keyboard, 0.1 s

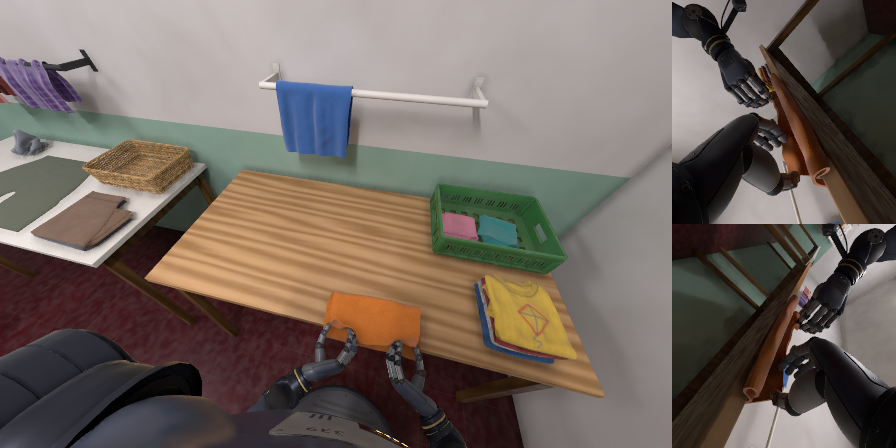R 192 682 155, 20 -11 97, -98 -1 20, 31, tips 15 23 124, 21 70 125, 4 70 125, -13 70 122, -28 72 109. L 8 681 200, 27 -10 96, -96 0 27, 47, tips 15 -15 124, 21 -78 125, 4 -78 125, -12 -78 122, -28 -81 110. Base. Head 14 48. Camera 714, 0 74 67, 100 0 0

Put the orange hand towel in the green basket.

B -9 0 0.0
